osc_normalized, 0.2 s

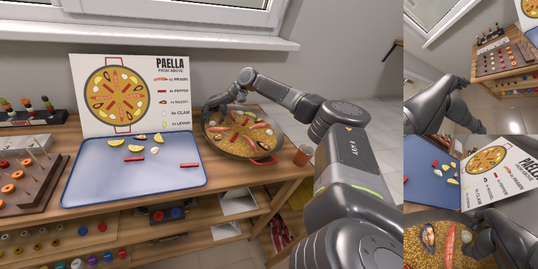R 553 -503 54, 0 0 -100, 80 61 0, 40, tips 15 19 125, 24 74 126, 6 75 126, -10 40 64, -21 39 59. L 444 399 240, 0 0 -100, -100 0 0, 96, tips 15 12 123, 21 -106 124, 4 -106 125, -13 -107 122, -28 -104 102. Base. Head -39 34. Camera 140 -56 480, 56 -52 -65, -62 -78 10

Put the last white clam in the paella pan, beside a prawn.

[0.003, 0.070, 0.138, 0.000, 0.000, 0.000, 0.15, -0.001, -0.006, 0.000, 0.000, 0.008, 0.000, 0.000, 0.000, 0.000, 0.000, -0.001, 0.008, 0.000, 0.000, 0.000, 0.000, 0.000, 0.000, 0.000, 0.000, 0.000, -1.00, 0.000, 0.000, 0.000, 0.000, 0.000, 0.000, 0.000, 0.000, 0.000, 0.000, 0.000, 0.000, 0.000, 0.000, 0.000, 0.000, 0.000, 0.000, 0.000, 0.000]
